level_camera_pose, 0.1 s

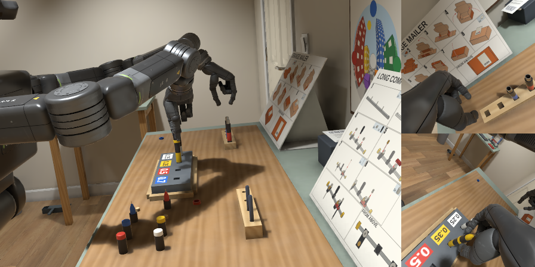R -90 251 1032, 0 100 -1, -23 1 97, 11, tips 15 28 124, 15 66 125, 6 43 73, -10 40 66, -22 39 60. L 58 232 1351, 0 100 0, -100 0 0, 13, tips 15 -27 125, 15 -67 125, 6 -43 74, -10 -40 66, -21 -39 60. Base. Camera 371, -2 24 97, 100 10 0
R478563508500600499477501597011t500500500i500500500m500500500r500500500l500500500 L515558588500600500400500500013t500500500i500500500m500500500r500500500l500500500 B500500500

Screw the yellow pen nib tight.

R478563508501600500439501579011i500499500l500500499 Ll500500499
